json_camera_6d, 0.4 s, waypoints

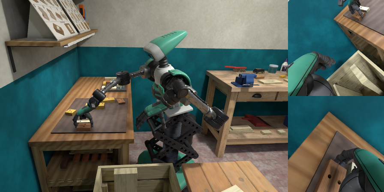R -371 180 1150, -2 93 38, -100 -1 -3, 78, tips 15 -1 124, 24 91 125, 6 92 125, -10 40 63, -21 39 57. L 35 137 851, -4 92 38, 100 7 -6, 96, tips 15 12 123, 21 -106 124, 4 -106 125, -13 -107 122, -28 -104 102. Base. Camera 649, 3 -92 -38
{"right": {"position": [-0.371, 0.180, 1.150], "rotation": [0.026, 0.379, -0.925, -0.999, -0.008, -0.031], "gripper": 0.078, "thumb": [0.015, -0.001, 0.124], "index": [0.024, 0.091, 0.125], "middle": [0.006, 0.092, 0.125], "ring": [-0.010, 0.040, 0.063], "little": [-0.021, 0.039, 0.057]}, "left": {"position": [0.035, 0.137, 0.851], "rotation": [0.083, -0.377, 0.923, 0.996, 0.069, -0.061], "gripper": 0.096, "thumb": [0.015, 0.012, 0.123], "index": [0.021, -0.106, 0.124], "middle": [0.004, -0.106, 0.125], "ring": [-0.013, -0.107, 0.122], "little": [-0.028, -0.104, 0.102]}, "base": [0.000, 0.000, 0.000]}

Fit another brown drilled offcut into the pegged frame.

{"right": {"position": [-0.370, 0.154, 1.144], "rotation": [0.037, 0.377, -0.925, -0.999, -0.005, -0.042], "gripper": 0.063, "thumb": [0.016, 0.019, 0.125], "index": [0.023, 0.079, 0.125], "middle": [0.006, 0.084, 0.125], "ring": [-0.010, 0.040, 0.058], "little": [-0.021, 0.039, 0.054]}, "left": {"position": [0.035, 0.136, 0.851], "rotation": [0.078, -0.376, 0.924, 0.996, 0.065, -0.058], "gripper": 0.096, "thumb": [0.015, 0.012, 0.123], "index": [0.021, -0.106, 0.124], "middle": [0.004, -0.106, 0.125], "ring": [-0.013, -0.107, 0.122], "little": [-0.028, -0.104, 0.102]}, "base": [0.000, 0.000, 0.000]}
